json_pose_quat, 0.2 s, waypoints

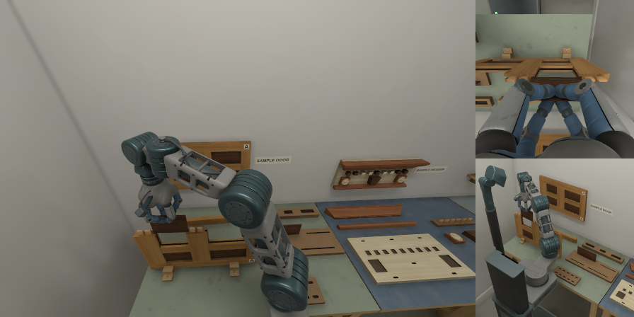R 401 379 334, 0 0 -100, 71 71 0, 7, tips 0 -12 155, 12 0 156, 0 14 156, -14 0 157. Base. Camera 30 159 782, 85 -5 -52, -5 -100 0
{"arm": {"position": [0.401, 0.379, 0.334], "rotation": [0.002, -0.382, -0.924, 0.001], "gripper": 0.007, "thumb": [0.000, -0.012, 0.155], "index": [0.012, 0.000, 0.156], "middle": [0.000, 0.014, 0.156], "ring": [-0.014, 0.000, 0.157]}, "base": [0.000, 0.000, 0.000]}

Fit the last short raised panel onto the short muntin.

{"arm": {"position": [0.401, 0.378, 0.333], "gripper": 0.000, "thumb": [0.000, 0.023, 0.126], "index": [-0.035, 0.000, 0.106], "middle": [0.000, -0.035, 0.106], "ring": [0.036, 0.000, 0.105]}}
